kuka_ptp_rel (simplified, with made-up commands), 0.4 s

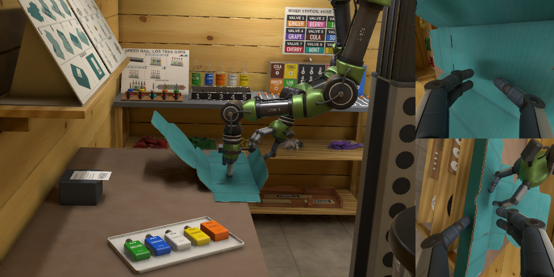R joints -40 -26 106 -4 -66 17, 356 -32 877, 74 35 -58, 53 24 82, 45, tips 0 -34 146, 12 28 147, -12 28 147. L joints -15 5 76 -3 -81 -74, 465 34 831, 0 -61 -80, 1 80 -61, 35, tips 0 25 144, 12 -28 147, -12 -28 147. Torso joints 771. Base. Camera 629 1788 1422, -5 -96 -27, -100 4 3

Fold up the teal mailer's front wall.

R: PTP_REL {A1 6.09, A2 7.00, A3 -4.62, A4 1.94, A5 -6.06, A6 -6.93}
R: GRIP(33.9)
R: SET_thumb({thumb_x 0.0, thumb_y 5.1, thumb_z -1.3})
L: PTP_REL {A1 -0.03, A2 -0.05, A3 0.09, A4 -0.01, A5 -0.03, A6 0.03}
L: GRIP(72.8)
